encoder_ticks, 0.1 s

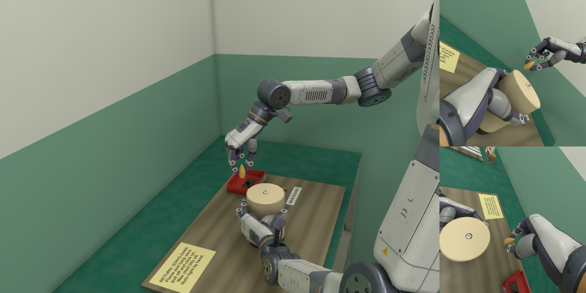R joints 34 34 -50 101 45 -61 3, 535 -94 193, 1 0 -100, 71 70 1, 4, tips 16 34 124, 16 61 125, 6 45 63, -10 42 56, -22 41 51. L joints 13 21 -59 69 10 31 103, 453 -51 116, 0 -100 -1, -100 0 -1, 95, tips 15 10 123, 21 -102 125, 4 -99 126, -13 -99 122, -28 -100 105. Torso joints 869. Base. Camera 181 748 696, 40 -81 -43, -91 -42 -6
2433,2435,1484,3202,2557,1355,2082,4,16,34,124,16,61,125,6,45,63,-10,42,56,-22,41,51,2198,2285,1378,2830,2159,2396,3222,95,15,10,123,21,-102,125,4,-99,126,-13,-99,122,-28,-100,105,869,0,0,2048

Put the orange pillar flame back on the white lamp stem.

2395,2433,1471,3303,2489,1310,2164,0,17,47,120,17,50,122,6,45,63,-10,42,56,-21,41,52,2198,2285,1378,2830,2160,2395,3223,81,11,-18,126,21,-92,127,5,-88,126,-12,-91,123,-28,-96,107,869,0,0,2048
